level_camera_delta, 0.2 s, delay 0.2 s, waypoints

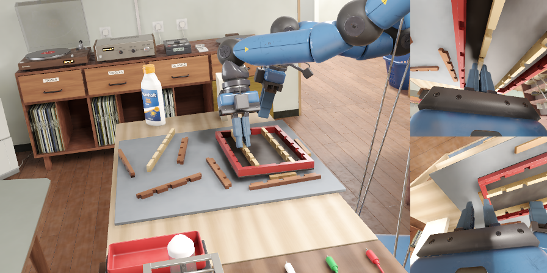R 124 432 1243, -29 95 -4, 1 -4 -100, 24. L 56 454 1086, 4 91 -41, 98 4 17, 8. Base. Camera 499, -3 37 93, 100 8 0

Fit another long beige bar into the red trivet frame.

R500500500 L500505500500500500518 B500500500
